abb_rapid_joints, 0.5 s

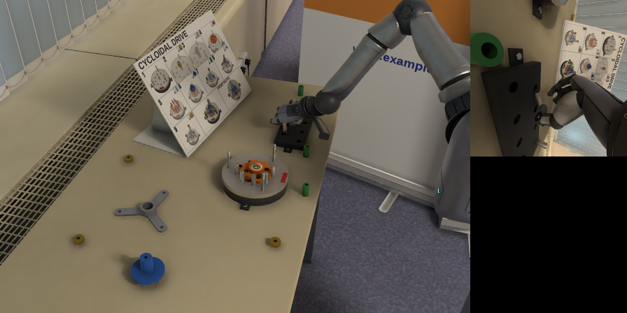R joints 137 42 3 112 24 40 -101, 524 -354 36, 17 -62 -77, 96 27 0, 12, tips 14 22 91, 14 57 92, 5 36 62, -8 34 55. Torso joints 755. Base. Camera 306 917 903, 22 -76 -61, -96 -28 0
MoveAbsJ [137.1,42.1,2.6,112.1,24.2,39.9,-101.3], vmax, fine, tool0;
g_MoveTo 12.1;
Set_thumb [14.4,22.0,90.6];
Set_index [14.4,57.0,91.6];
Set_middle [4.9,36.4,62.2];
Set_ring [-8.2,33.6,55.2];
Set_torso [754.5];
Set_base [0.0,0.0,0.0];

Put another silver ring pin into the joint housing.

MoveAbsJ [133.1,43.5,4.5,110.7,21.4,40.7,-100.5], vmax, fine, tool0;
g_MoveTo 10.1;
Set_thumb [14.2,24.1,90.6];
Set_index [14.4,54.0,91.6];
Set_middle [5.5,36.8,62.0];
Set_ring [-8.2,33.7,55.2];
Set_base [0.1,0.0,0.0];
